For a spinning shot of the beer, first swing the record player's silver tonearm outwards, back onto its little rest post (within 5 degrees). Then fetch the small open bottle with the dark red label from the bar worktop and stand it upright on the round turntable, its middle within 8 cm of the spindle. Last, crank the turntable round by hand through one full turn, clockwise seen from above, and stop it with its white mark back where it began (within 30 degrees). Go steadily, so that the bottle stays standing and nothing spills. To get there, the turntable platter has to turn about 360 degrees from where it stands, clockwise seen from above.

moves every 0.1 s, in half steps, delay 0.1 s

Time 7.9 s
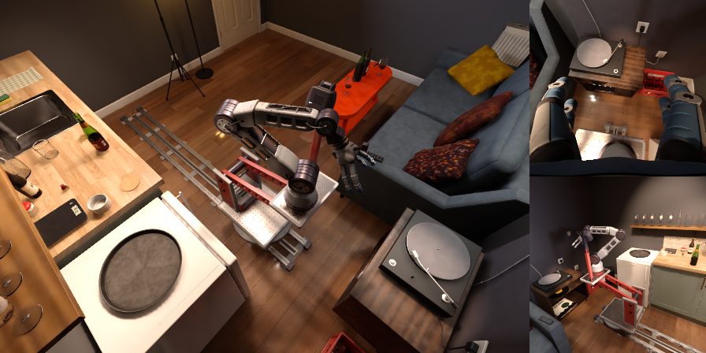C554 R588692386557572459446495416126t518426647i518574647m482574647r482426647e463663441

hold
R513504494
R530508486500498500500
R556516474502496500500
R576522465502496498500
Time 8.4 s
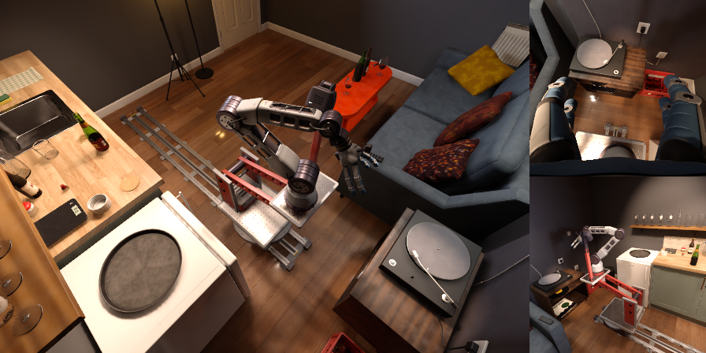C554 R592693384557572460446495416126t518426647i518574647m482574647r482426647e466660443

R591532457502496498500
R596538453503496496500
R598544454503496496500
R598548454503496496500
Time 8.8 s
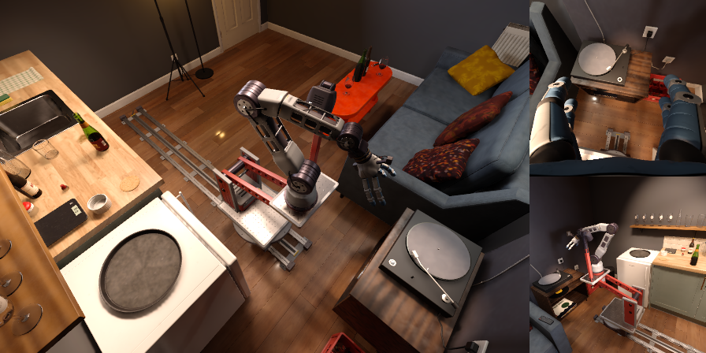C554 R609700375559572463448498415126t518426647i518574647m482574647r482426647e486644443

R596554455501496496500
R592560455501496496500
R587566458
R585572460500498498500
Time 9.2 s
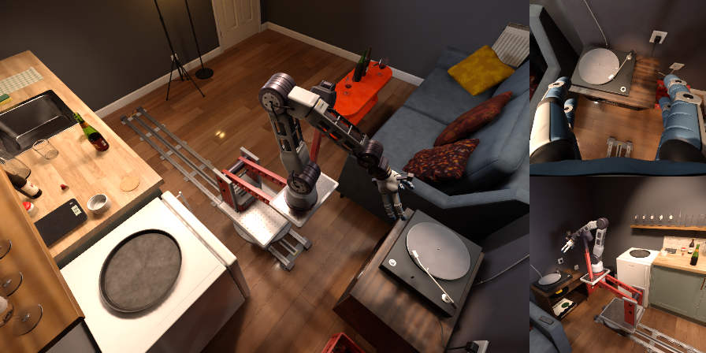C554 R628711365561571465450500413126t518426647i518574647m482574647r482426647e510631433

R582578464
R578582465
R572586466500498498500
R567590469
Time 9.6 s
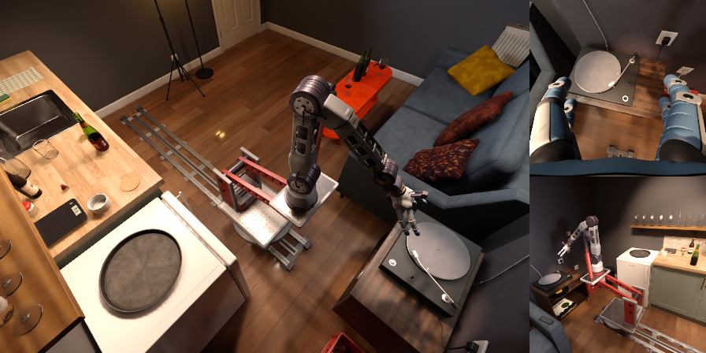C554 R643727357561571465450500413126t518426647i518574647m482574647r482426647e535626418

R563594471
R559598472
R552602473
R548604477
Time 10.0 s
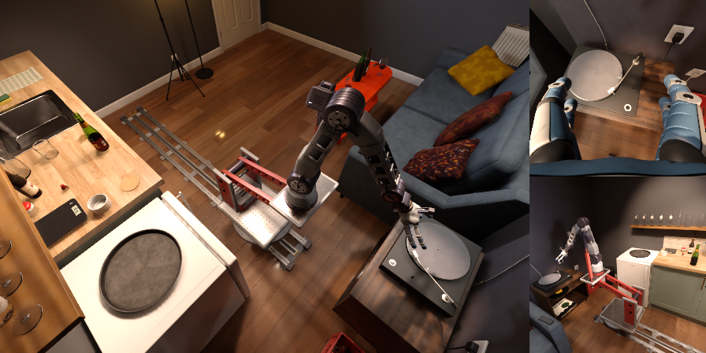C554 R655746351561571465451500413126t518426647i518574647m482574647r482426647e560628405

R546604478
R541608480
R537606481
R533604483
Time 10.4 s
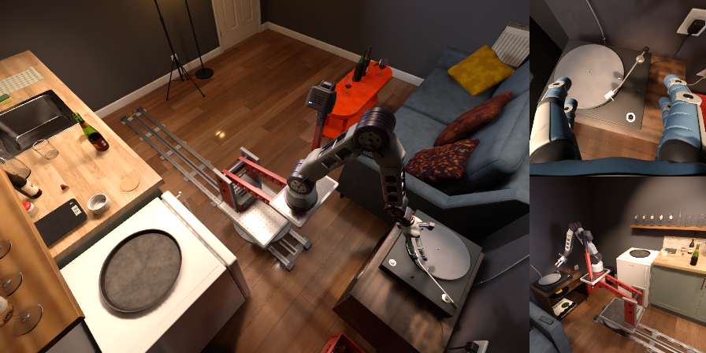C554 R663765347561571465451500413126t518426647i518574647m482574647r482426647e583638392

R529588484
R522568489
R513538494
hold
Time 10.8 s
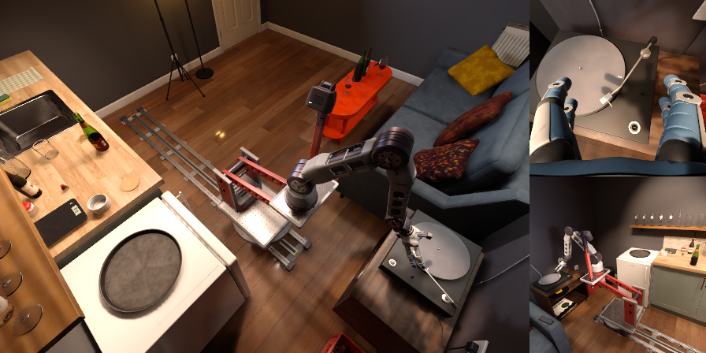C554 R669783343561571465451500413126t518426647i518574647m482574647r482426647e599650383

hold
hold
hold
R507516491
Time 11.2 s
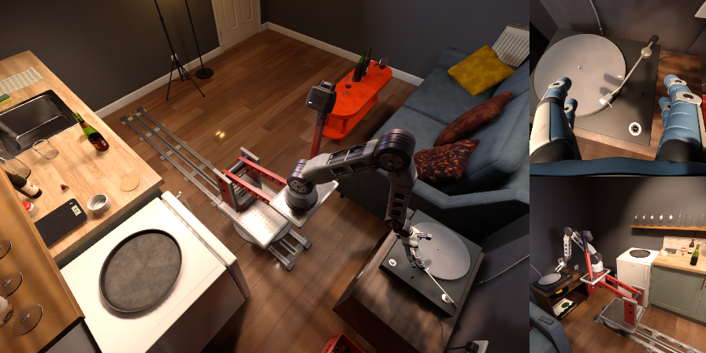C554 R669785343561571465451500413126t518426647i518574647m482574647r482426647e601652382

R516534484
R526552476
R528558474500502500500
R529566470
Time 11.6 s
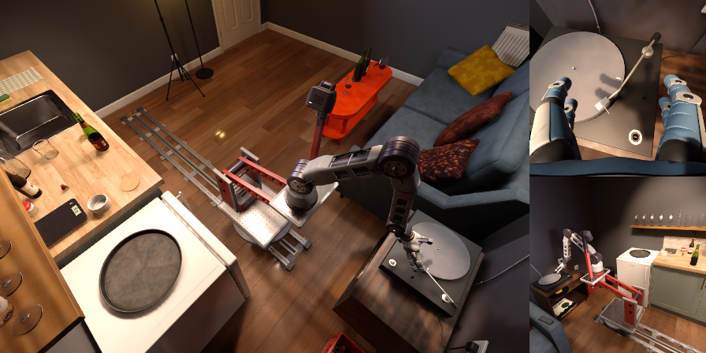C554 R673792340561571465451500413126t518426647i518574647m482574647r482426647e605657379

R526564472500504500500
R510554471500504500500
R492542473500506500500
R473524478500506500500
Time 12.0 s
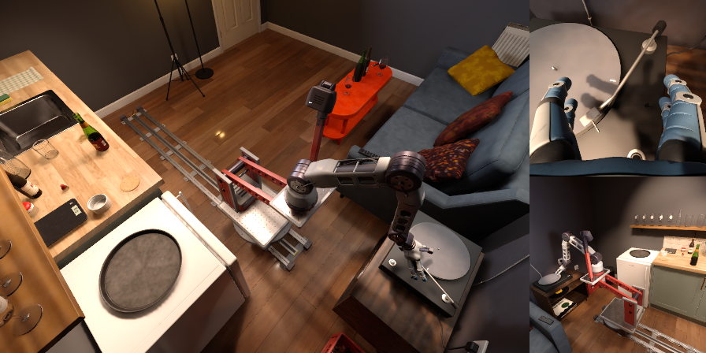C554 R676804334560571463448500414126t518426647i518574647m482574647r482426647e613668373

R462512484500506500500
R455500487500506498500
R456500485500506500500
R458500486500506500500
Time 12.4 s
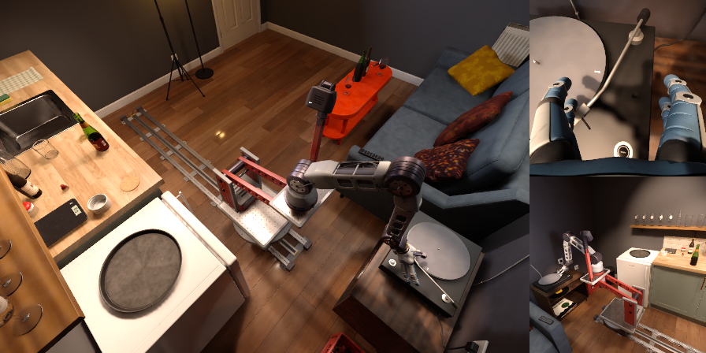C554 R668807330559571461445500417126t518426647i518574647m482574647r482426647e612670369

R458502482500508500500
R460500480500508500500
R460500480500508500500
R464500481500508500500
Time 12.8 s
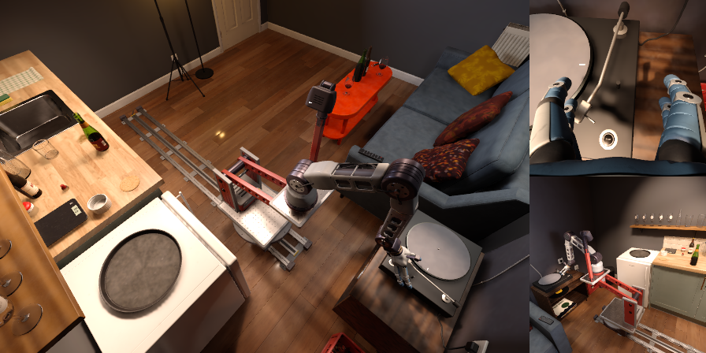C554 R660807327557571458441500420126t518426647i518574647m482574647r482426647e609669366

R466502481500506500500
R470500481500506500500
R474500484500506500500
R485500492
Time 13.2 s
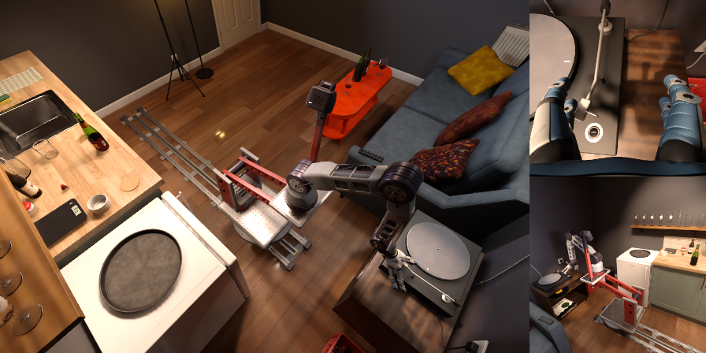C554 R653807323555571456437500422126t518426647i518574647m482574647r482426647e606668363

hold
hold
R500500500
hold
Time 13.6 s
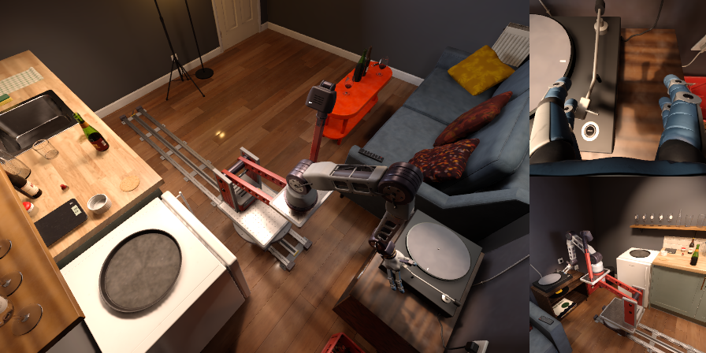C554 R652807322554571455436500423126t518426647i518574647m482574647r482426647e606668362

R500488502
R499468504
R493442503
R482422497500502500500
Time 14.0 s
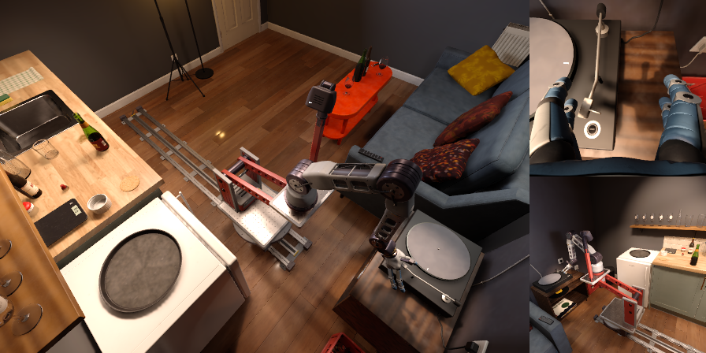C554 R652803323555571455436500423126t518426647i518574647m482574647r482426647e604666363

R464414485500508500500
R442422465500514500500
R426434451498518500500
R417442445498520500500
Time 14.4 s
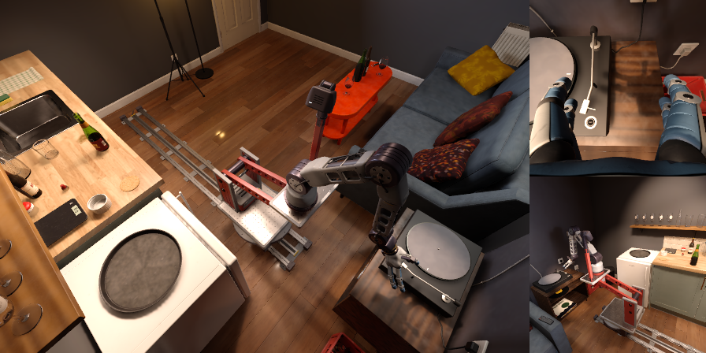C554 R643787318552571451431500427126t518426647i518574647m482574647r482426647e592652369

R413444449498520500500
R411444448498520500500
R408444454498522500500
R407444456500522500500
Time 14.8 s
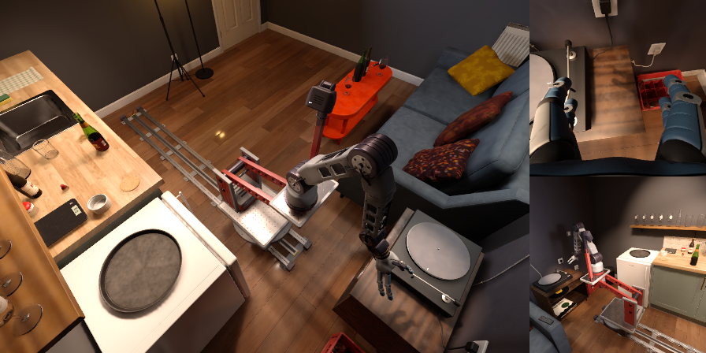C554 R625775308545569444422500437126t518426647i518574647m482574647r482426647e578643371

R407444462500522500500
R404444464498522500500
R403444470498522500500
R403442472498522500500
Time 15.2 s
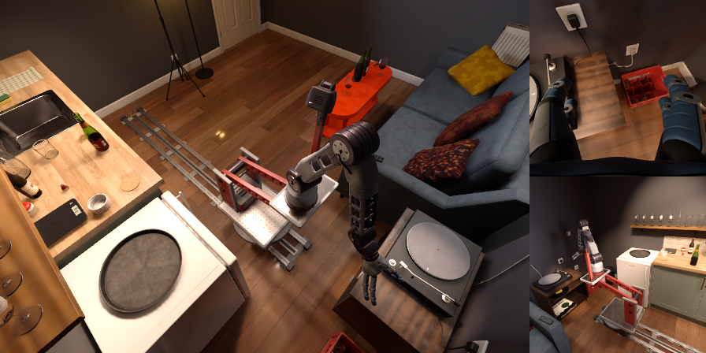C554 R606764301536569437413500450126t518426647i518574647m482574647r482426647e564636377

R403442476498524500500
R400444479498524500500
R397446483498524500500
R397446483498524502500
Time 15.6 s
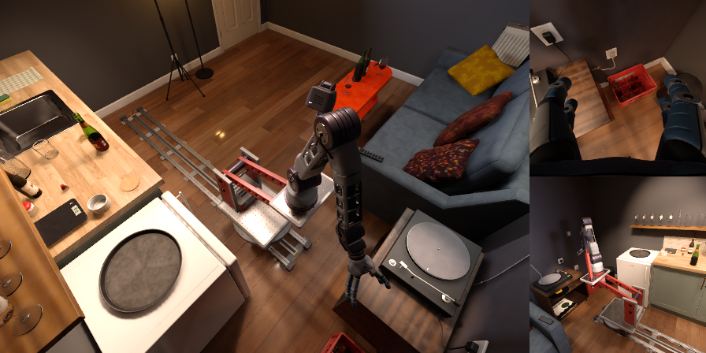C554 R586752297527568432407501464126t518426647i518574647m482574647r482426647e552630387

R397448485498524502500
R395450489500524500500
R392454490500526500500
R392456492498526502500
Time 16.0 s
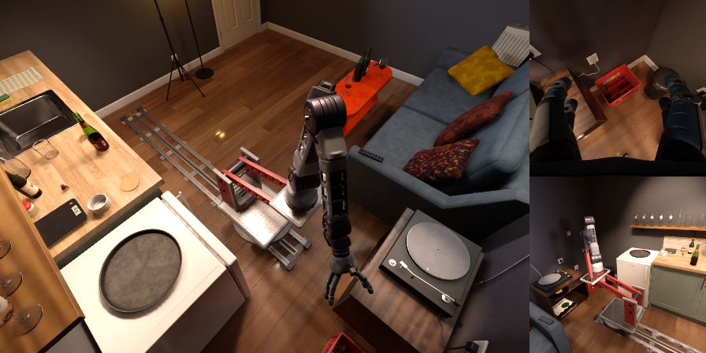C554 R564742294516568428402501480126t518426647i518574647m482574647r482426647e544627399

R392458494498526502500
R389460498498526502500
R387464500500528500500
R386466503500528500500
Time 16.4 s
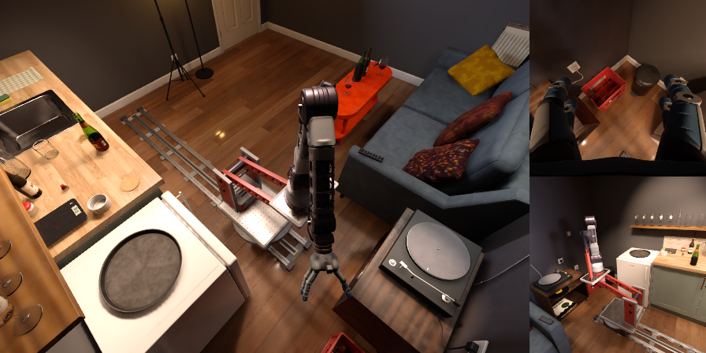C554 R542734294502567425400500497126t518426647i518574647m482574647r482426647e540626409

R386468505498528502500
R383472509498528502500
R383476513500528502500
R382476517500528500500
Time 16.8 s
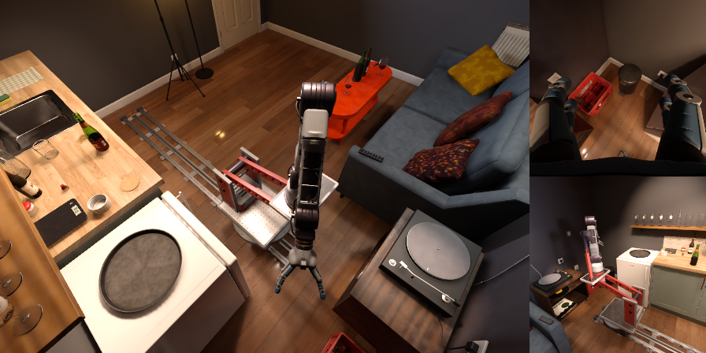C554 R520727296488566426401500516126t518426647i518574647m482574647r482426647e540626415

R383476523500528502500
R382476529498528502500
R386478534498528502500
R387478538500528500500
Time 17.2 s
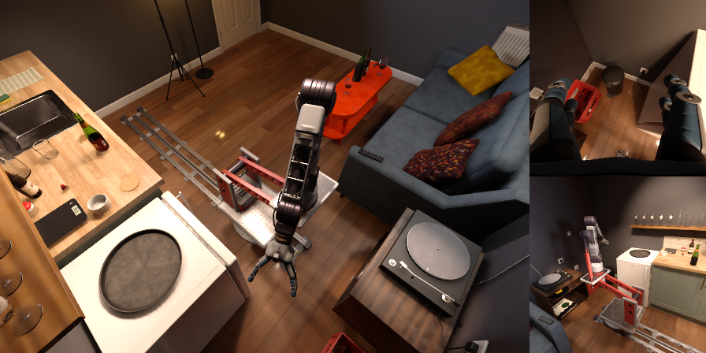C554 R497722301474565429406500535126t518426647i518574647m482574647r482426647e540626418

R388478544500528500500
R389478550500528502500
R393480557500528502500
R396482562500528502500
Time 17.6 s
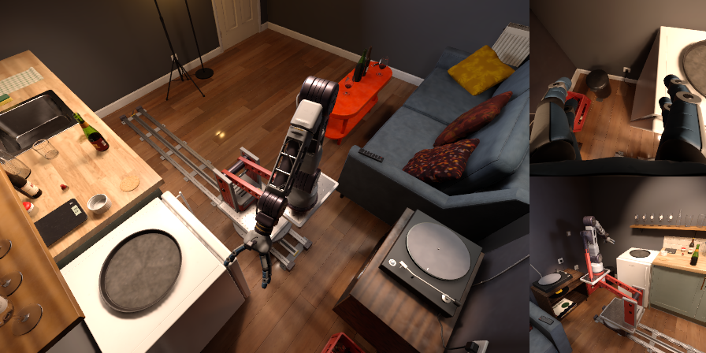C554 R479718309463565434413500550126t518426647i518574647m482574647r482426647e542626420

R399482566498528502500
R403484571497528504500
R406486575497528504500
R409488580497528504500
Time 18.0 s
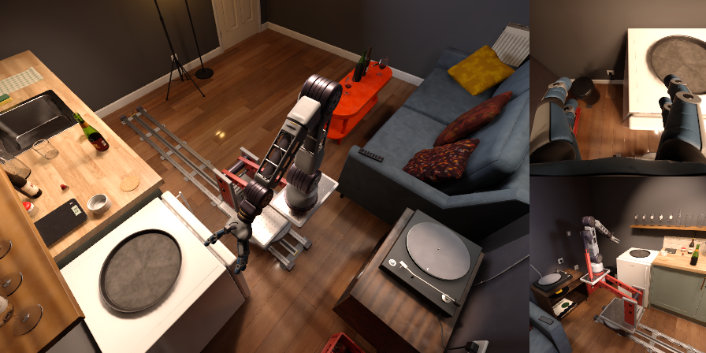C554 R457714324449564443426500567126t518426647i518574647m482574647r482426647e544626421

R413490584497528504500
R416492589497528504500
R422494594499528504500
R427494596499528504500
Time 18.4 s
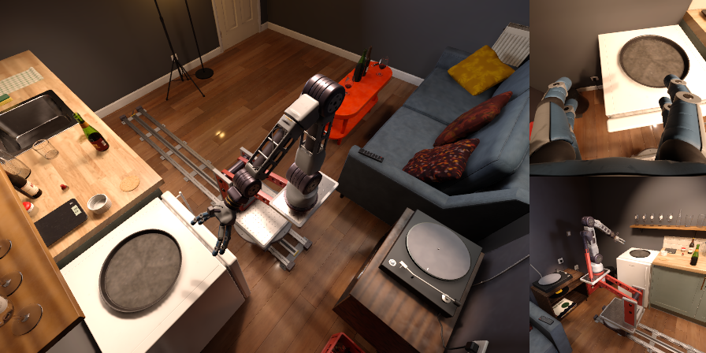C554 R440712341437562452440500580126t518426647i518574647m482574647r482426647e546626421

R431496599497528506500
R436498604497528506500
R442502607497528506500
R447502610497528506500
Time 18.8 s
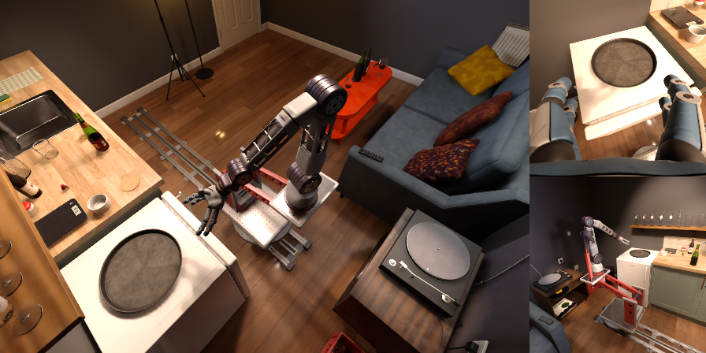C554 R428711361428559464456500590126t518426647i518574647m482574647r482426647e547626420

R451502612499528506500
R457502615499528508500
R463502616499528508500
R469504617499528506500
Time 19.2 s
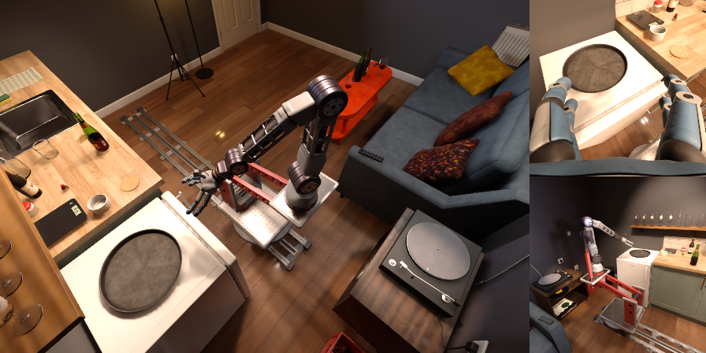C554 R419711383419555478474500596126t518426647i518574647m482574647r482426647e548626418

R473502615499528506500
R479502614499526506500
R487502599499522506500
R493502576501518504500
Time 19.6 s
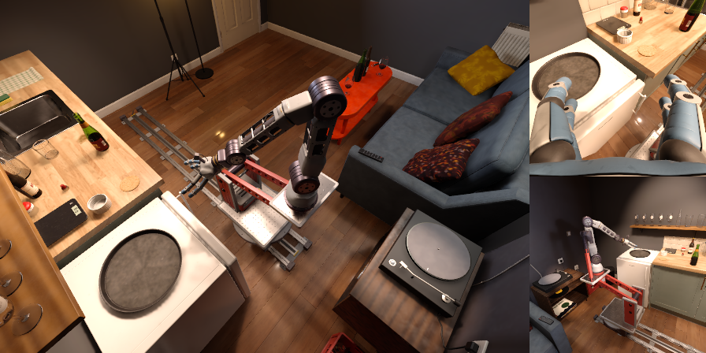C554 R415711405415552492491500600126t518426647i518574647m482574647r482426647e548626417

R495502548501512504500
hold
R499500508500502500500
hold
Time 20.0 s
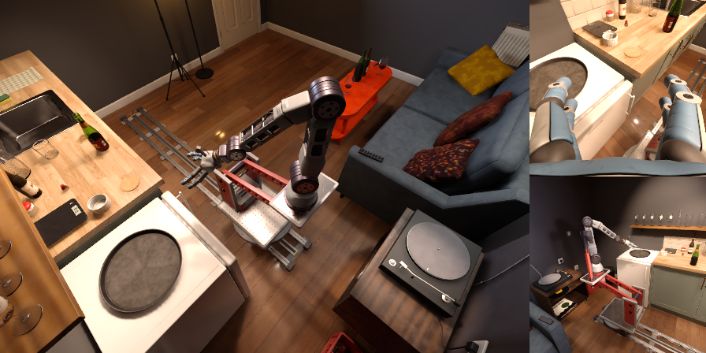C554 R414711414413550498498500600126t518426647i518574647m482574647r482426647e547626416

hold
hold
B496500500
B489500500
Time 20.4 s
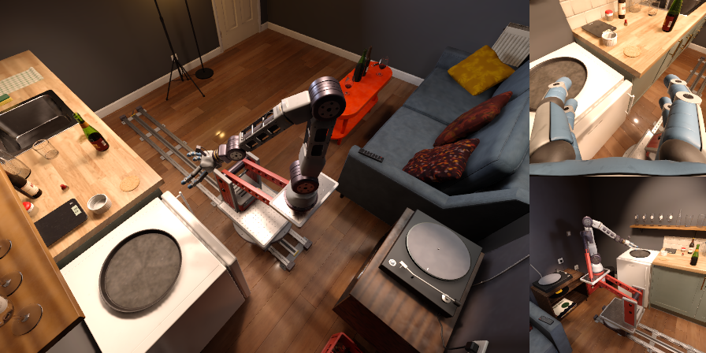C554 R414711414413550499499500600126t518426647i518574647m482574647r482426647e547626416

R500500500 B480500500
B471500500
B463500500
B455500500
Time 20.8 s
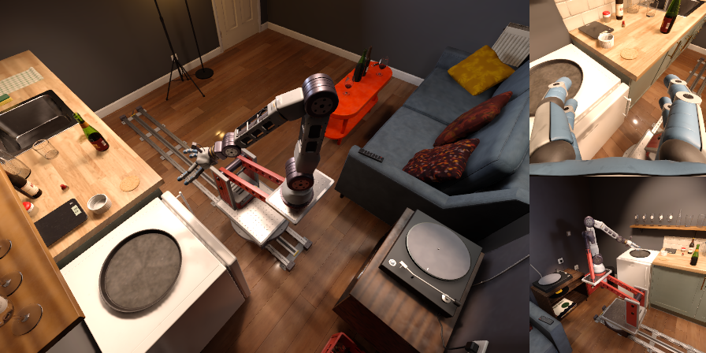C554 R409711419413550499499500600126t518426647i518574647m482574647r482426647e543626421

B448500500
B442500500
B437500500
B432500500
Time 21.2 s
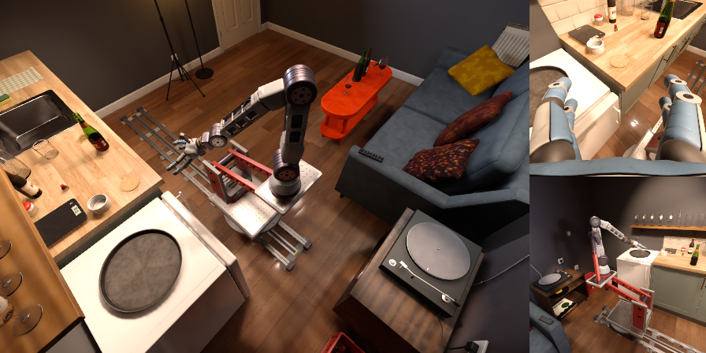C554 R392711434413550499499500600126t518426647i518574647m482574647r482426647e528626434

B428500500
B426500500
B424500500
B423500500
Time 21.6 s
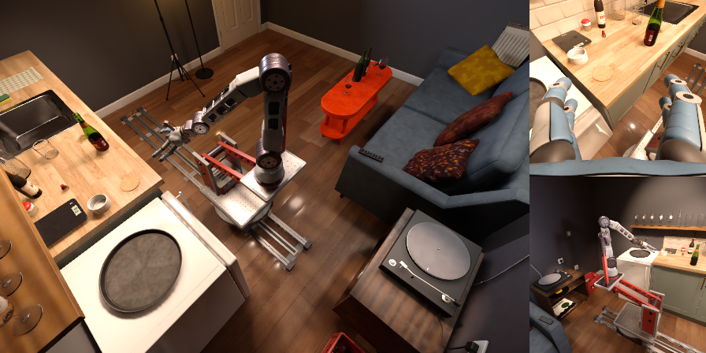C554 R371711454413550499499500600126t518426647i518574647m482574647r482426647e507626454

B423500500
B425500500
B427500500
B430500500
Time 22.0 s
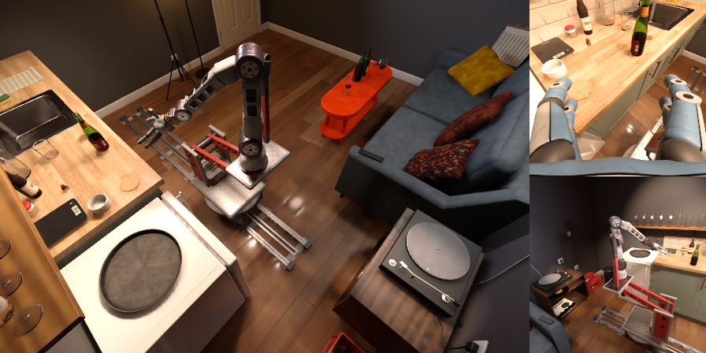C554 R349711475413550499498500600126t518426647i518574647m482574647r482426647e485626475

B433500500
B438500499
B444499499
B452499500
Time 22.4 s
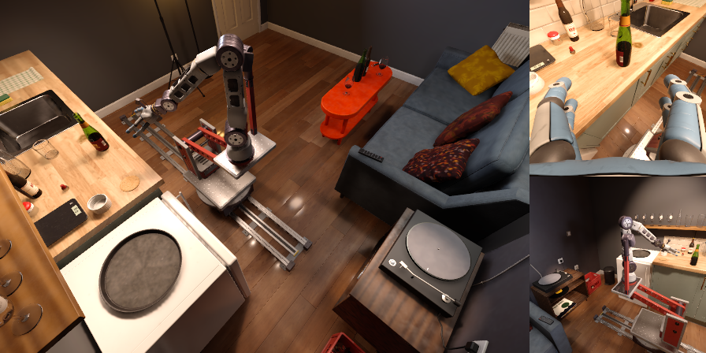C554 R329711494413550499499500600126t518426647i518574647m482574647r482426647e465626493

B459500500
B466501500
B474500500
B482500500
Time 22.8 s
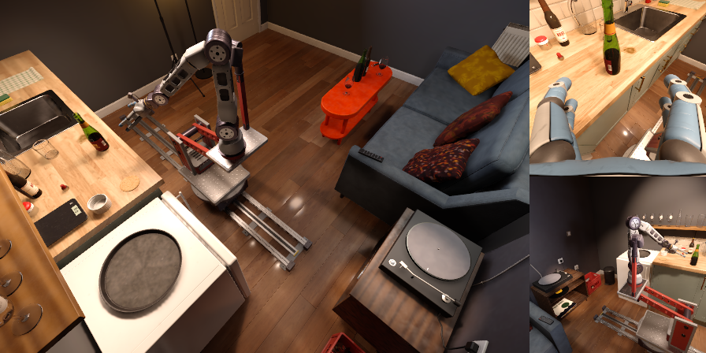C554 R317711505413550499499500600126t518426647i518574647m482574647r482426647e452626505

B491500500
hold
hold
hold
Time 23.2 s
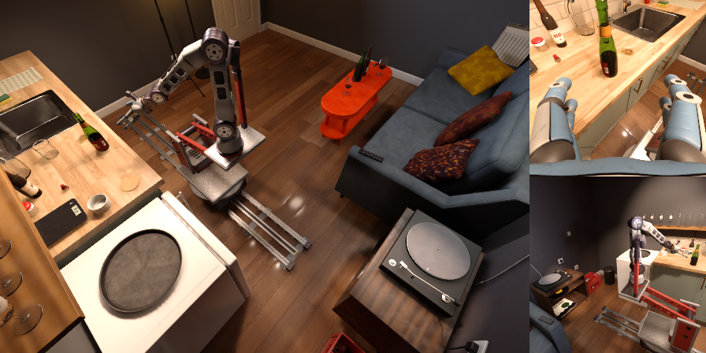C554 R315711507413550499499500600126t518426647i518574647m482574647r482426647e448626509

hold
R484512496t500501500
R465526491500498500500t500504500i500496500m500496500r500504500
R442544483500496500500t500505500i500495500m500495500r500505500
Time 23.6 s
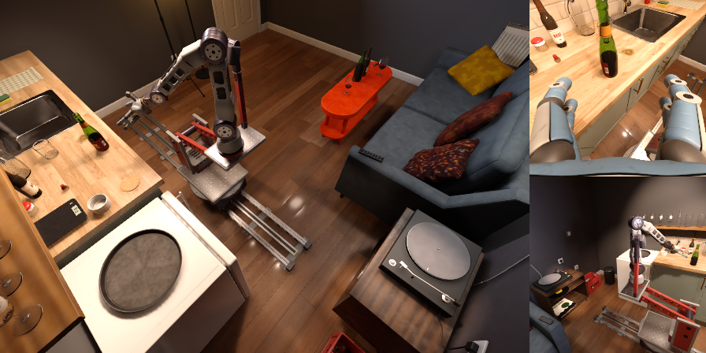C554 R313712506413550499499500600126t518427647i518574647m482574647r482426647e447626509

R428554479500496500500t500504500
R415562475500496500500t500503501i500495501m500495501r500505501
R412564477500496500500t500511503i500483504m500483504r500517504
R414564477t500501500i500500499m500500499r500500499
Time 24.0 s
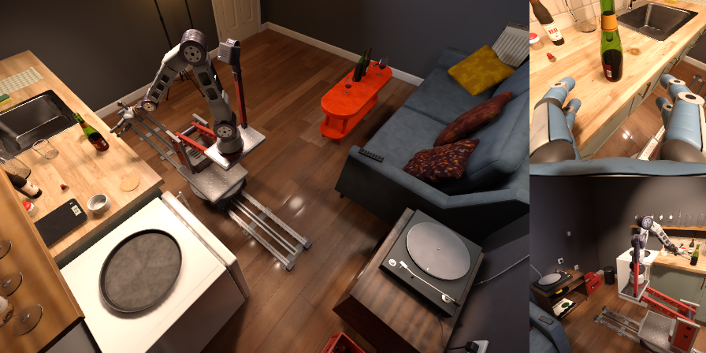C554 R298723502414550497496500600120t518432647i518567647m482567647r482433647e426627508

R420560478500496502500t500504500i500492501m500492501r500508501
R436548480t500494498i500508497m500508497r500492497
R455532487
R479516493t500496499
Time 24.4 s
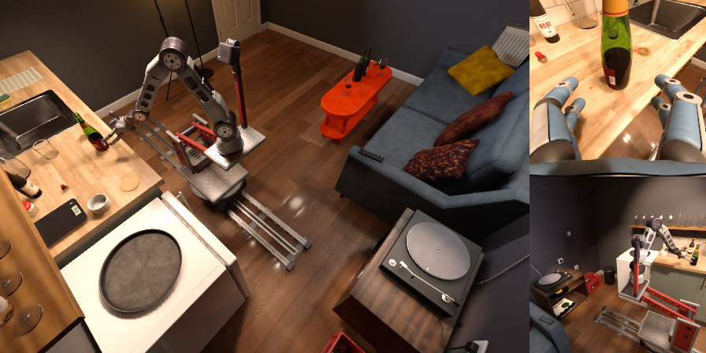C554 R283735499413550495494500600112t518434647i518563648m482563648r482437648e404632506

R492506499
hold
Ri500501500m500501500r500499500
hold
